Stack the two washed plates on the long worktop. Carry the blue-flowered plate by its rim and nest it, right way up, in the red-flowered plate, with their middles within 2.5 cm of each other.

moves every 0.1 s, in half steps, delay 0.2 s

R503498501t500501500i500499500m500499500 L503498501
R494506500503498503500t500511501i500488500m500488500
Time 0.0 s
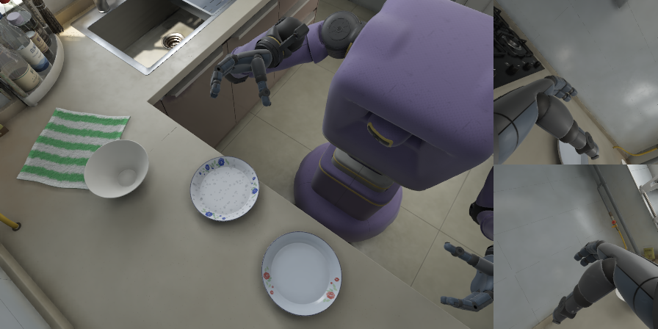C565 R494612341492521403406467501083t517489604i526592607m507592607e487671416 L596657263403495522522492597083t517511604i526408607m507408607e674718313

R482518498506496506500
R470538498513492513500t500515501i500489500m500489500
R462554500519488519500t500513500i500489500m500489500
R463566508524488521500t500502500i500499500m500499500
R472570516525486523500t500509500i500493500m500496500
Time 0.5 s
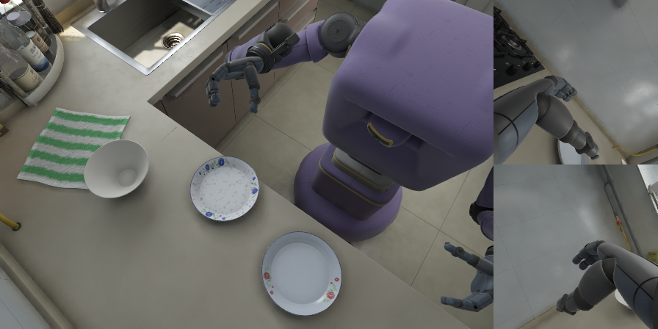C565 R488620340495529404409459492058t517505606i526578607m507578607e489675428 L596657263403495522522492597083t517511604i526408607m507408607e674718313

R482570521525486523500t500504500m500495500
R489570525525486523500t500504500i500495500m500495500
R496572525527484523500i500499500m500499500
R500572525527484523500t501512499i500492499m500496500
R503572527527486523500t500501500i500498500m500499500
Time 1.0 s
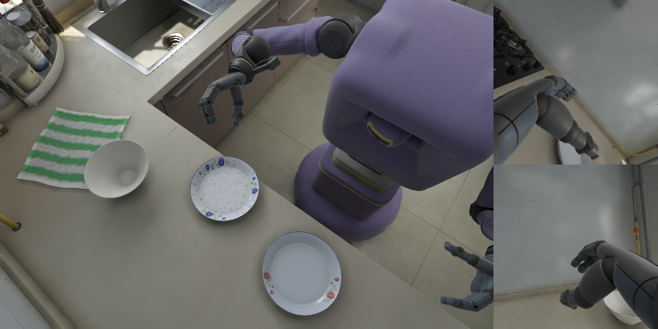C565 R483640345498550413422445470046t517510606i526572607m507572607e496676452 L596657263403495522522492597083t517511604i526408607m507408607e674718313

R505574526527486525500t500508499i500492499m500495499
R508574523527486525500t499494500i500501500m500501500
R511576521527486523500
R513576521527484523500
R513574521525484523500e521488531
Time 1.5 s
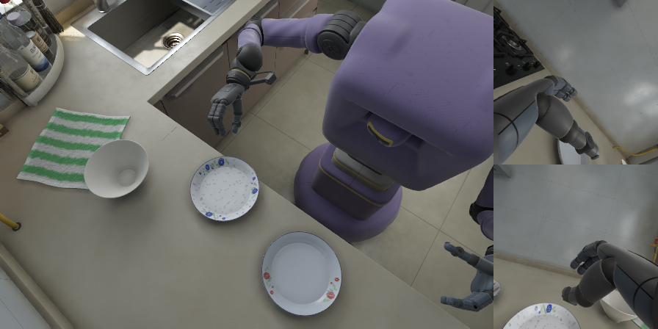C565 R484659351496567426439439449038t517515605i526568606m507568606e503677462 L596657263403495522522492597083t517511604i526408607m507408607e674718313

R511574520525486525500e515482526
R510574516527486525500e507480521
R508572512527486523500
R507568508524486521500
R503558503518488517500
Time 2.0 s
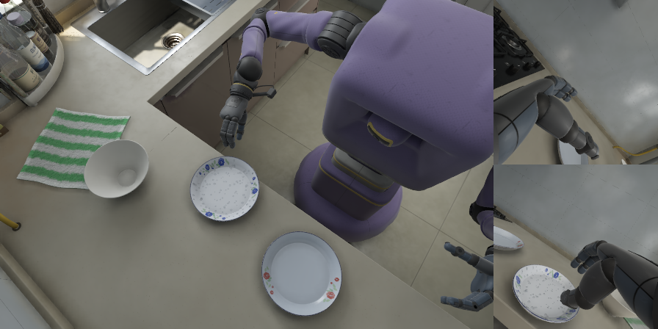C565 R486680356489581442461443428044t516510605i526570607m507570607e509675470 L596657263403495522522492597083t517511604i526408607m507408607e674718313

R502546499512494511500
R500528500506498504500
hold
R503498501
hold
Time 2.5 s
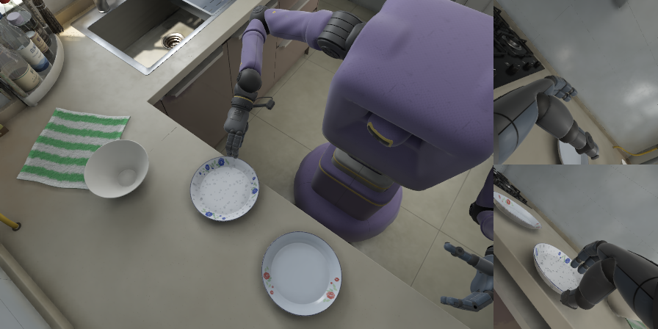C565 R486693356483586452472449419044t516510605i526570607m507570607e508673471 L596657263403495522522492597083t517511604i526408607m507408607e674718313

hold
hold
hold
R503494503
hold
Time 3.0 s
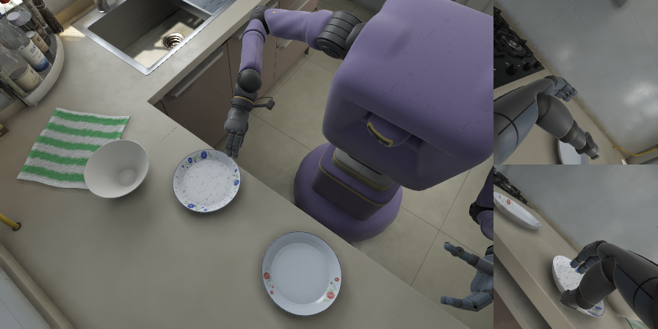C565 R486693356483586452472449419044t516510605i526570607m507570607e508673471 L596657263403495522522492597083t517511604i526408607m507408607e674718313

hold
hold
R489492510
R475490521500502500500
R463494534500506500500
R453504535498508501500
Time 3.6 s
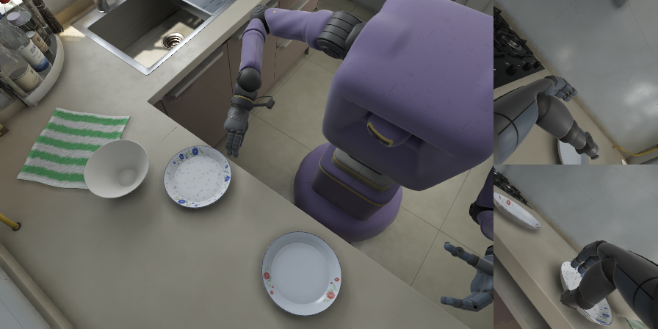C565 R484692358483586452472449419044t516510605i526570607m507570607e509671472 L596657263403495522522492597083t517511604i526408607m507408607e674718313

R457526510499508503500
R468546479501508502500
R478542465500508500500
R482528466500506500500
R489516474500504500500
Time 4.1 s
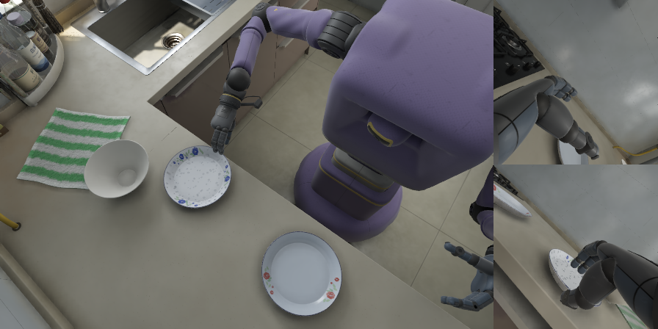C565 R474699359480586453466448421044t516510605i526570607m507570607e508674470 L596657263402495522522492597083t517511604i526408607m507408607e674718313

R494512481500504500500
R497506491
hold
R503496501
hold
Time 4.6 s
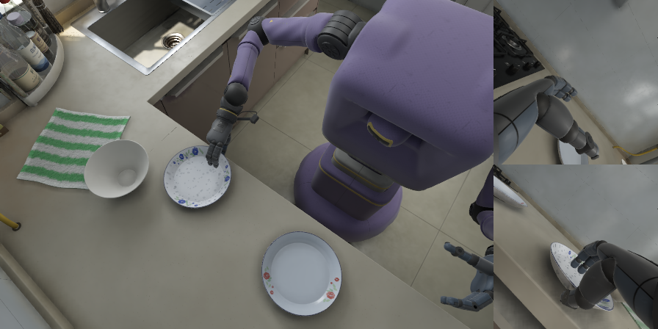C565 R471703353478586453463448423044t516510605i526570607m507570607e506679465 L596657263403495522522492597083t517511604i526408607m507408607e674718313

R501496502
R496496506499504503500
R488496508499508503500
R486498509500510500500
R484498508500510500500
R485498505498510501500
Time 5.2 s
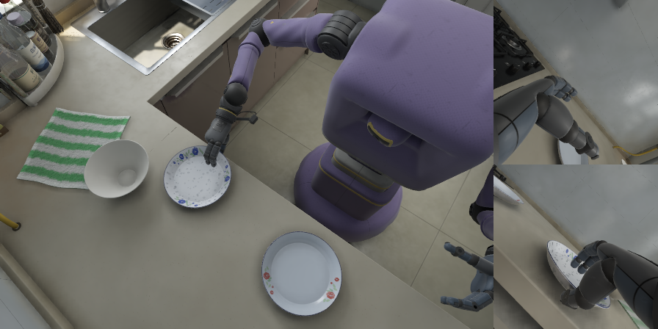C565 R469703354476585454461448424044t516510605i526570607m507570607e507680465 L596657263403495522522492597083t517511604i526408607m507408607e674718313

R489498504498508501500
R494498502
hold
hold
hold
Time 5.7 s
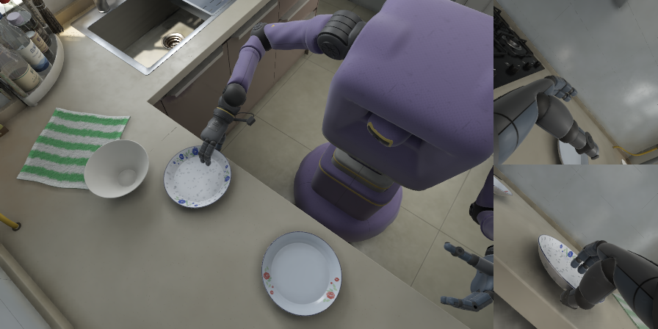C565 R466703355473585455456447427044t516510605i526570607m507570607e509684464 L596657263403495522522492597083t517511604i526408607m507408607e674718313

Ri500490500m500490500
Ri500489500m500489500
Ri500486497m500486497
Ri500486496m500486496
Ri500487495m500487495
Ri500489496m500489496
R501496502i500490496m500490496
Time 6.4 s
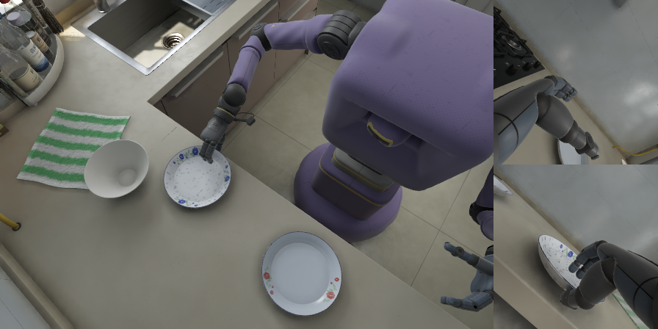C565 R466703355473585455456447427029t516510605i526555605m507555605e509684464 L596657263403495522522492597083t517511604i526408607m507408607e674718313

Ri500490497m500490497
Ri500492497m500491497
hold
hold
hold
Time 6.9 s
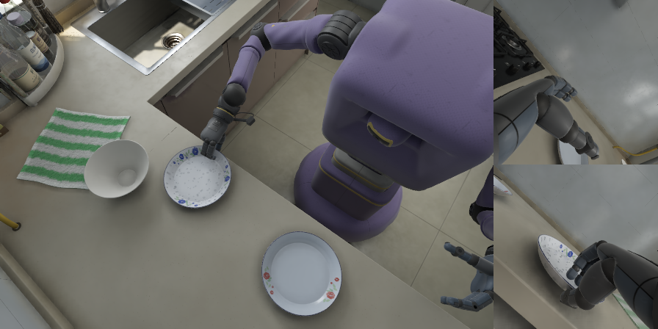C565 R466703355473585455456447427012t516510605i526538599m507538599e509683464 L596657263403495522522492597083t517511604i526408607m507408607e674718313

Rt502515501i500494494m500493494
Rt502519499i500493493m500492492
Rt503523497
Rt503527492i500496494m500494493
Rt503528490i500494492m500492490
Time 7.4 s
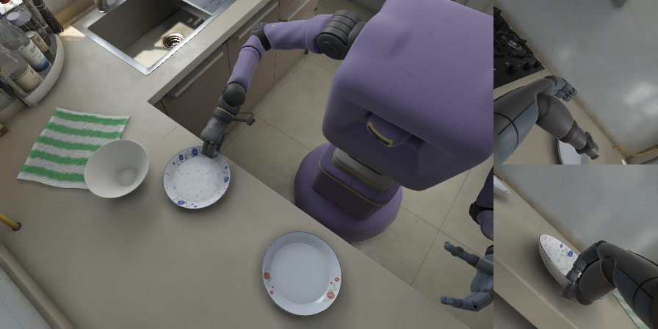C565 R466703355473585455456447427000t518519606i526532594m507532594e509684464 L596657263403495522522492597083t517511604i526408607m507408607e674718313

Rt502528490i500492490m500490489
Rt502528489i500490489m500490489
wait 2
R504480501
R508462497
R515444489e478476493
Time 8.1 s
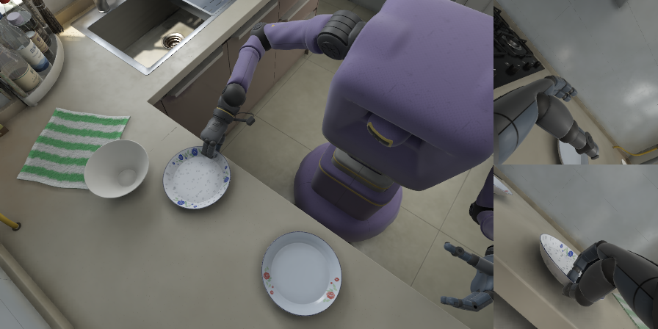C565 R466702355473585455456447427000t518520605i526533593m507533593e508683464 L596657263403495522522492597083t517511604i526408607m507408607e674718313

R526432476499496503500
R544428462497494503500
R558434447494492502500
R569446436494490502500
R574458431494488502500
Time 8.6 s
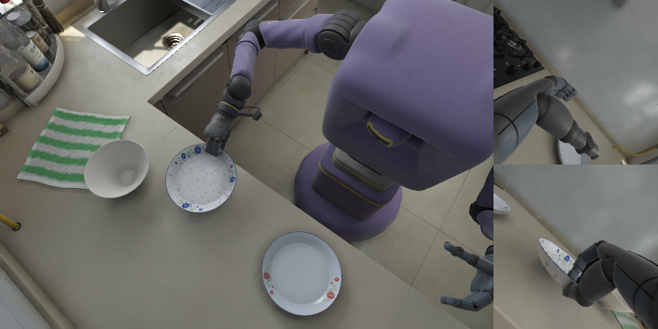C565 R473688349474585454459447426000t517519605i526533593m507533593e503678461 L596657263402495522522492597083t517511604i526408607m507408607e674718313

R577466428496488501500
R577472428496490501500
R579478427495490504500
R579484427495488504500
R579488427494488502500
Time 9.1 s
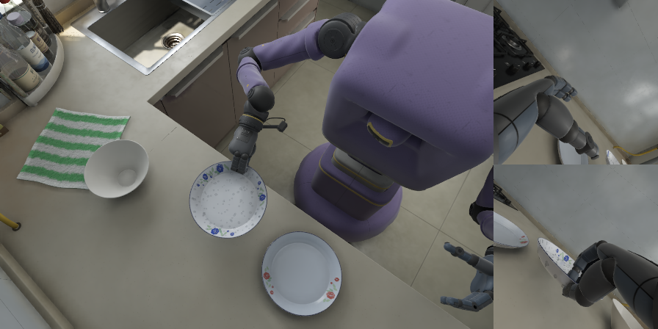C565 R492680330478584450466445423000t517519605i526533593m507533593e498688440 L596657263402495522522492597083t517511604i526408607m507408607e674718313

R579490427494490502500
R579494427494490502500
R579500427494490502500
R577506428496490501500
R576512430496490501500
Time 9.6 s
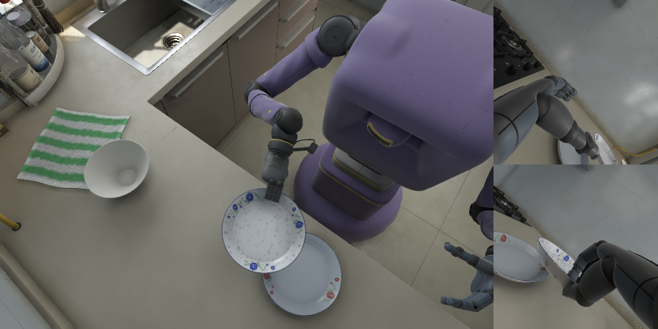C565 R515679307482581445476442422000t517519605i526533593m507533593e505699408 L596657263402495522522492597083t517511604i526408607m507408607e674718313

R568518439496490501500e536514444
R555524452496492501500e531512460
R537524466e526512476
R525520481
R512508492
